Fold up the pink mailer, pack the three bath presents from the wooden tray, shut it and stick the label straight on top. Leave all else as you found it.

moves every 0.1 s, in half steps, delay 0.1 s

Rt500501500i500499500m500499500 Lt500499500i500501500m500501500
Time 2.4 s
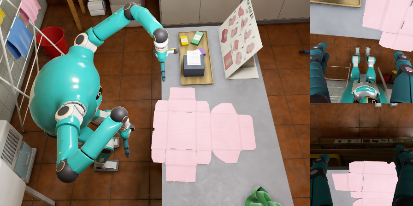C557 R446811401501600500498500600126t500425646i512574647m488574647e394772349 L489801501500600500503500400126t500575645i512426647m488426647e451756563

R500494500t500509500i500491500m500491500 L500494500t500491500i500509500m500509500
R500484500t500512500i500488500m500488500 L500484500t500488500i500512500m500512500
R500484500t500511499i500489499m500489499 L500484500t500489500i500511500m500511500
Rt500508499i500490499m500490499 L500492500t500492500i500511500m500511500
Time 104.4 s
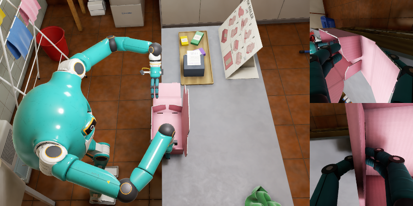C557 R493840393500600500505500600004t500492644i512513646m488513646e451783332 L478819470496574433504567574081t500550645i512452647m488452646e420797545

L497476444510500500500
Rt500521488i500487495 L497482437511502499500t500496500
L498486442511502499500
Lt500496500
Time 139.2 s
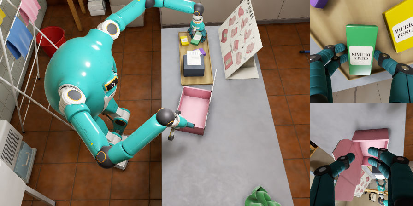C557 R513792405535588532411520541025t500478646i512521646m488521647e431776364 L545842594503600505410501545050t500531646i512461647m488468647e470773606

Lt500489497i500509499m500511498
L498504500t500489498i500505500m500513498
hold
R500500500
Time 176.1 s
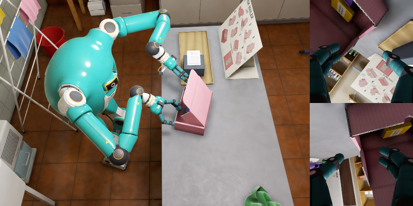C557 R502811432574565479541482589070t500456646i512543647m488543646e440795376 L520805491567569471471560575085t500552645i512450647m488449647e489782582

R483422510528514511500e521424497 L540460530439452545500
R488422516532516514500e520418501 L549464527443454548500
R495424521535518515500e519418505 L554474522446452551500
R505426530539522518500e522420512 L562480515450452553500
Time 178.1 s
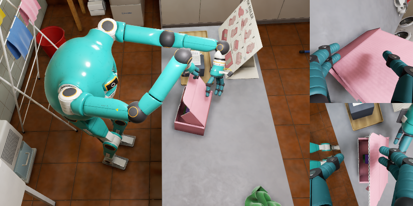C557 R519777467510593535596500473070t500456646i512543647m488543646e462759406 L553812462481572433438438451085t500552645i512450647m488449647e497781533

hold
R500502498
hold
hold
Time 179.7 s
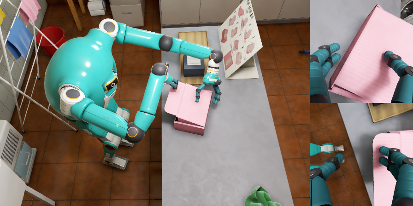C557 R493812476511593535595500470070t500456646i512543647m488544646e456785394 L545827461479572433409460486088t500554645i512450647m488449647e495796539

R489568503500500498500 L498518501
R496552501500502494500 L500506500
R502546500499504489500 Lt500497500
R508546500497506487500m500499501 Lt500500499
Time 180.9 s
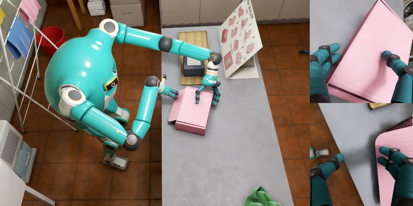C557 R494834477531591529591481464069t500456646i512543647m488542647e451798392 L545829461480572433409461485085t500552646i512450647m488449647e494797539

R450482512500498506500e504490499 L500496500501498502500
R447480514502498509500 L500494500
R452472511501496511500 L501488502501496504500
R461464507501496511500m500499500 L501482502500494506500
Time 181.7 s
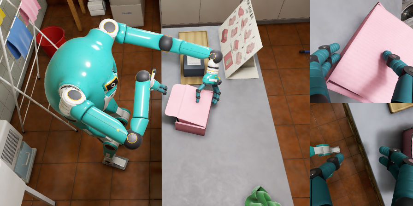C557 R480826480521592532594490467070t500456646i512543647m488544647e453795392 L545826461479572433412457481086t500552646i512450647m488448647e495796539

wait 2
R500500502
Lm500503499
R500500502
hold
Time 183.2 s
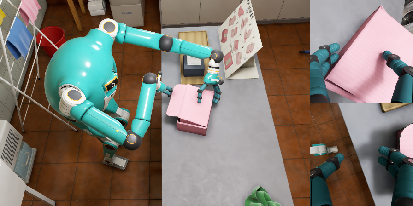C557 R490829477521592532594490468068t500456646i512541647m488541647e452795391 L547825461481572433416453473088t500552646i512450647m488443646e495794538

R529504493i500503500m500503499 L498492500501496504500m500508501
R529498491i500504500 L498492500501496504500m500511501
R525492492m500504499 L500492500501496504500m500514501
R523490491i500505500m500505500 L500492500501496504500i500501500m500507501
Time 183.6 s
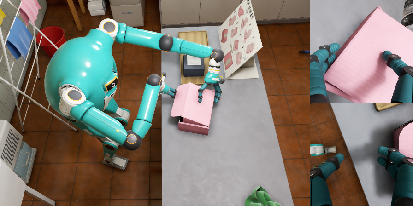C557 R494830476521592532594490468067t500456646i512540647m488540646e452795392 L547823461481572433418451471089t500552646i512450647m488441646e495793537

R520488493i500506500m500505500 L498494501501496504500t500495500i500504500m500507501
R521486491i500506499m500506500 L498496501503496505500t500490500i500508500m500510502
R521486491i500506499 L498498501t500488500i500509500m500512502
R523484489i500507499m500506499 L500498502503498503500t500490500i500506500
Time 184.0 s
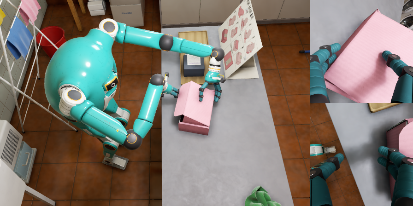C557 R497827474521592532594490468068t500456646i512540647m488541647e453793392 L548821461480571433420448469084t500549645i512455647m488441646e496792537

R523484489 L500502502503496503500
R523482491499502496500i500508500 L500504502503496503500t500496500i500499500m500509501
R526482494499508481500m500506500 L500504502503496503500t500498500i500497500m500507500
R531480501496516466500 L498502501503498503500t500501500i500496500m500505500
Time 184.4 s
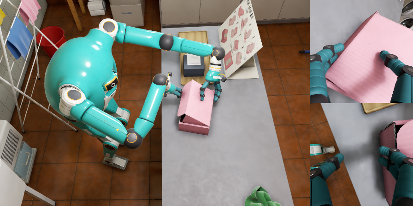C557 R501825473523592532594488467070t500456646i512546646m488541646e453791391 L548820461480571432422447467077t500546645i512458647m488444647e496791537

R530480503494518459500i500498500 L498502500503498503500t500502500m500503500
R532480506495518455500i500498500e503494503 L500500500t500503500i500497500
R532484504498522450500i500497500e500506502 L500498500502498500500t500503500m500502500
R530486503502526449500e497520505 L500498500502498500500t500505500i500494500m500505500
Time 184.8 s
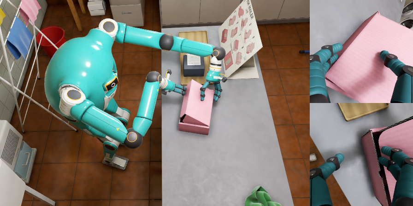C557 R509820473554581523580459457071t500456646i512545647m488543646e453791392 L548820461480572433423446465081t500547645i512454647m488444647e496790536

R518490502504516466500i500498500 Lm500507500
R508496502501506486500 Lm500509500
R504500499m500506501 Lt500502500m500509500
Lt500502500m500509500
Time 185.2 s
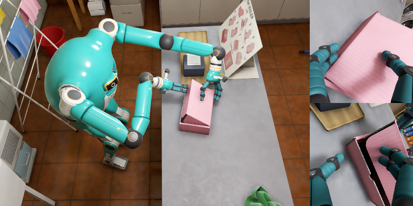C557 R512818473571568517565444448070t500456646i512543647m488542646e453794393 L549820461480572433424446464087t500551645i512450647m488445646e496790536

R502500499500498500500 L498500501m500510500
R503506497502496492500m500507501 L501504504498500493500m500510500
R505512497506492485500 L504508509497500487500m500510501
R500518498506496485500m500507500 L502514509497502487500m500509501
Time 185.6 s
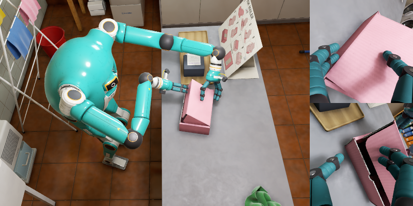C557 R512819473574565519564442449069t500456646i512543647m488542647e451796391 L549820461483572432422448465087t500554645i512449647m488449646e496792539

R498520500505502489500 L499516506498506491500
R496520501504504491500 L497518503500508494500t500497500m500504500
R493518502504504493500m500508500 L496518501500508494500m500502500
R482506500 L496518499500508492500t500495500m500501500
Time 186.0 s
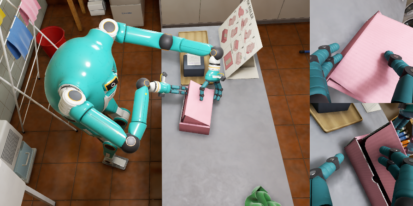C557 R511823474579557521558439446070t500456646i512543647m488542647e448802390 L549822462485571431418452469087t500556645i512449647m488454647e495794540

R467488498500502498500 L498514500500510492500m500501500
R460478496m500501500e500492494 L499510498500510490500t500495501m500499500
R460478496m500496500e501488494 L499508498500510490500t500496501m500498500
R474486498m500494500 L499518498499510489500m500496500
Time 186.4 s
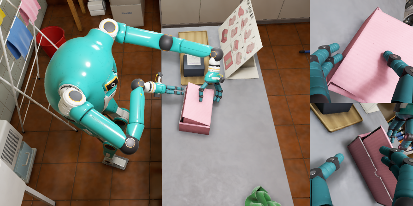C557 R504820473581556520556438445073t500456646i512543647m488548647e448802389 L549824462485572432413457475084t500552645i512449647m488453647e495795539

L499526498499510489500
L500532498500508492500m500497500
L500530500t500496500
L500520500
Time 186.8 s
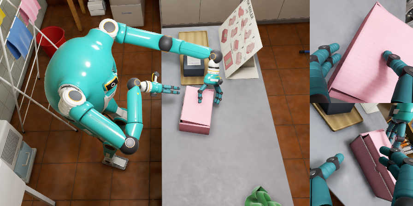C557 R502819473581556520556438445070t500456646i512543647m488543647e448801389 L548828461484572432410462481086t500553646i512449647m488450647e494797539

L502510500500500498500
hold
hold
R500486500t500503500i500497500m500497500 L510482519496506491500t500493500i500503500m500503500e505490520
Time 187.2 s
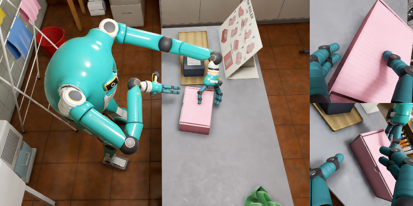C557 R502819473581556520556438445070t500456646i512543647m488543647e448801389 L548830461484572432409462481086t500553645i512449647m488449647e494797539

R505474497500498502500t500505500i500495500m500495500 L519462540490514483500t500486500i500511500m500512500
R524476487502494507500 L529454567482524471500t500489500i500511500
R543486478505490512500t500505500i500496500m500496500 L528462585478532464500i500512500m500512500
R550490471507490514500t500501500i500499500m500499500 L523468598477534459500t500497500i500512500m500512500
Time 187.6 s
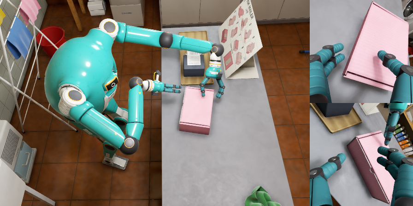C557 R507815471577559524561442446061t500461646i512538647m488539647e447797386 L554821474486566426402479500063t500540645i512460647m488461647e495795548

R552490472507488514500m500499500 L514472602476534457500t500494500i500512500m500512500
R552492472507488514500e492468473 L503476604474532454500t500489500i500512500m500512500
R553492470507490514500 L496480606475530453500t500488500i500511500m500507500
R550490471505490514500 L489486604477530453500t500488500i500506500m500505500
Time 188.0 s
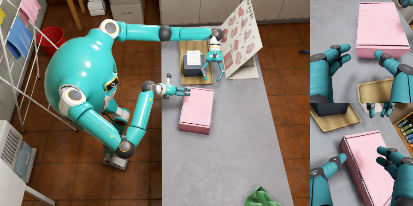C557 R518813464568566533571452449060t500461646i512538647m488538647e445791380 L555816496489557418404515523039t500531646i512474647m488474647e492799564

R550490471505488514500 L483488603477528451500t500495500i500504500m500504500
R553490470507488514500 L477494601477526451500t500499500m500502500
R552492472507490514500 L473496602477524451500t500496499i500504499m500505499
R552492472507490514500 L471498602478524449500t500498500i500501500m500501500e457518564
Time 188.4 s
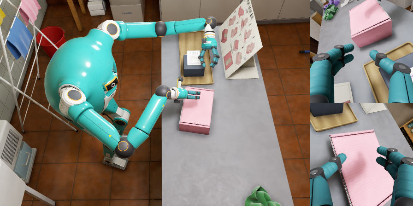C557 R530811457556571542581464454060t500461646i512538647m488538647e446787380 L550813521492544411426557535028t500524645i512479647m488478646e484804579

R552492472505490514500 L467502601478522449500
R553492470505490514500 L467504599480520450500i500499500
R553492470504490516500 L465506600480518448500
R552494472504490516500 L465508600479518445500
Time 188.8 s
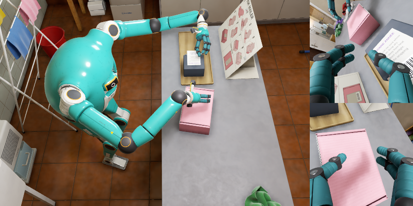C557 R539809452546574549587474458060t500461646i512538647m488538647e451784385 L544813540494535406454582533028t500523646i512479647m488478647e474808591

R554492472505488514500 L467512601479516443500
R552494472505490514500 L470512596480512446500
R550492471505492514500 L472512590482512448500e480496524
R533496482502494509500 L481508561488508464500e489490518
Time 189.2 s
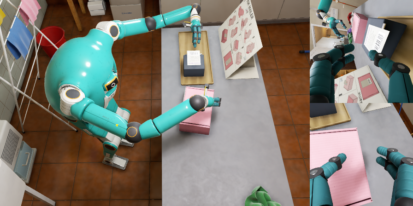C557 R549807446533576555592486464060t500461646i512538647m488538647e459778397 L537816561496523403494597523028t500523646i512478647m488478647e468810597

L494502525496504484500
hold
L501500496500500500500
hold
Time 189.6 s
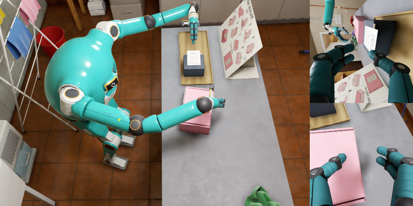C557 R551807445532577556593487466060t500461646i512538647m488538647e460777400 L536816564496521402501598521028t500523646i512478647m488478647e467809598

L500502500
L498520493
L496544483
L496556476
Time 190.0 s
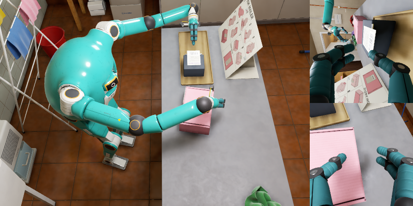C557 R551807445532577556593487465060t500461646i512538647m488538647e460777400 L536820562497521402501598521028t500523646i512478647m488478647e467811597

L496554476
L497540470500498500500
L498522467
L499508463
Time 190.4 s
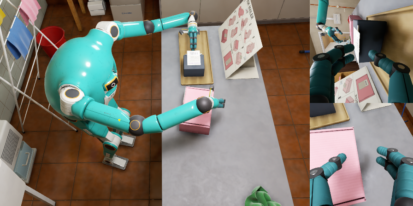C557 R551807445532577556593487465060t500461646i512538647m488538647e460777400 L535829555497521402501598521028t500523646i512478647m488478647e464817594

L498502465
L498500477
L498500491
hold
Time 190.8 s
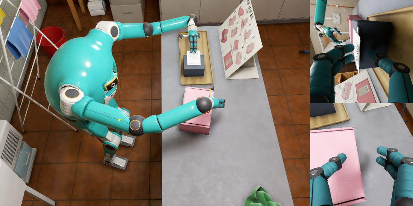C557 R551807445532577556593487465060t500461646i512538647m488538647e460777400 L535829551497521402501598521028t500523646i512478647m488478647e463820593

hold
Lt500497500i500502500m500503500
Lt500495500i500505500m500505500
Lt500495500m500505500
Lt500495500i500505500m500505500
Lt500495500i500505500m500505500
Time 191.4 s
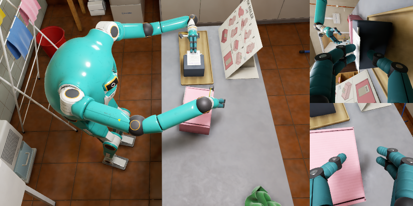C557 R551807445532577556593487465060t500461646i512538647m488538647e460777400 L535829551497521402501598521019t500518646i512482647m488482647e463820593

Lt500495500i500505500m500505500
Lt500495500i500505500m500505500
Lt500495500i500500499m500501500
Lt500495500i500499500
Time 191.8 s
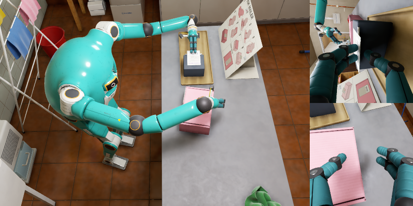C557 R551807445532577556593487465060t500461646i512538647m488538647e460777400 L535829551497520402501598520009t500512646i512486647m488486647e463820593

Lt500495500m500499499
Lt500495500
Lt500498499i500503499m500505499
Lt500498498i500504498
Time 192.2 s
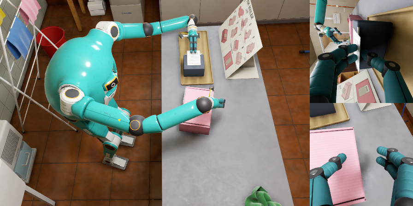C557 R551807445532577556593487465060t500461646i512538647m488538647e460777400 L535829551497521402501598521004t500506646i512485647m488485647e463820593

Lt500498498i500505498m500507498
Lm500506498
hold
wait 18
L501482504
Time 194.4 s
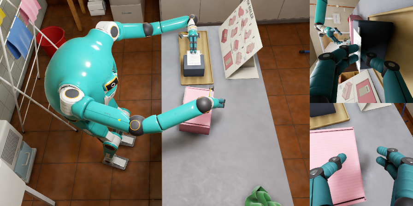C557 R551807445532577556593487465060t500461646i512538647m488538647e460777400 L535829551497520402501598520000t500504644i512487646m488488647e463820593

L501460511
L501448515i500502500
L500448510502498500500
L496456474506488501500e474502522
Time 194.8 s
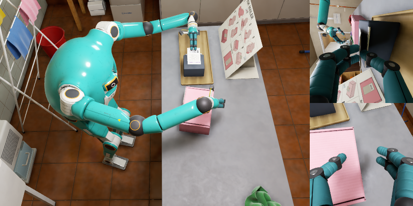C557 R551807445532577556593487465060t500461646i512538647m488538647e460777400 L535821553498521402501598521000t500506644i512489646m488491645e463817596

L490462440509476504500m500501500
L484466416511466505500
L484464407511462505500
L483466401511460507500
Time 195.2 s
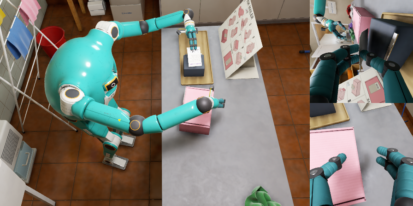C557 R551807445532577556593487465060t500461646i512538647m488538647e460777400 L533813539515529405493596528000t500506644i512489646m488491646e453821601

L483470401509458506500
L484474399509456504500i500502500
L482476397509458504500e514484503
L482478397506458501500e536494478
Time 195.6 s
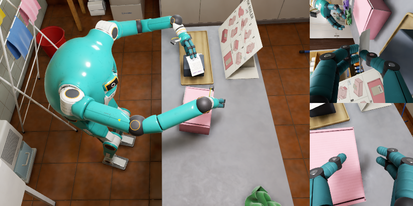C557 R551807445532577556593487465060t500461646i512538647m488538647e460777400 L530807518541537417480593531000t500506644i512489646m488491646e452819603

L484482399506458501500m500502500e556514448
L486488400505458503500i500501499e569532412
L486490398504456501500e578538377
L487494396502456499500
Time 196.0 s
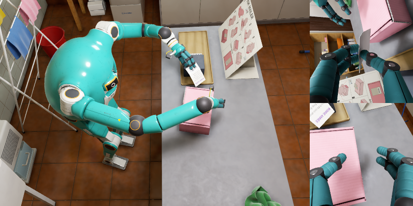C557 R551807445532577556593487465060t500461646i512538647m488538647e460777400 L526804494566541437468591527000t500506644i512490646m488491646e465824586

L487500396502454500500i500502499
L487504396502456500500
L485512395502456499500t500498500
L486520398503458497500
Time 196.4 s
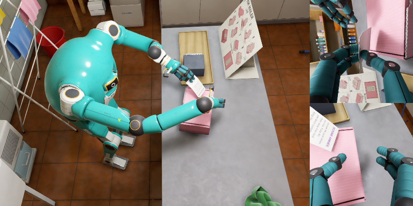C557 R551807445532577556593487465060t500461646i512538647m488538647e460777400 L524805474580542458462591518000t500506644i512490645m488491646e476828551

L486524398501458496500m500502499
L490518423501470496500
L494508466500486498500m500503499
hold
